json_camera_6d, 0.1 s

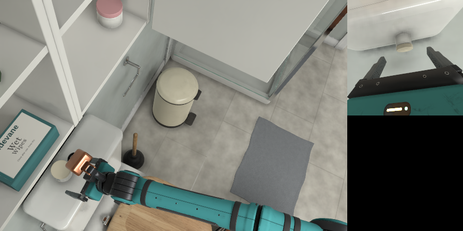R -311 201 1080, -79 -3 61, -37 82 -44, 110. Camera 1189, 13 -43 -89
{"arm": {"position": [-0.311, 0.201, 1.080], "rotation": [0.484, 0.577, 0.658, -0.371, 0.816, -0.444], "gripper": 0.110}}

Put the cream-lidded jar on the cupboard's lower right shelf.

{"arm": {"position": [-0.317, 0.200, 1.084], "rotation": [0.474, 0.580, 0.662, -0.371, 0.814, -0.447], "gripper": 0.110}}
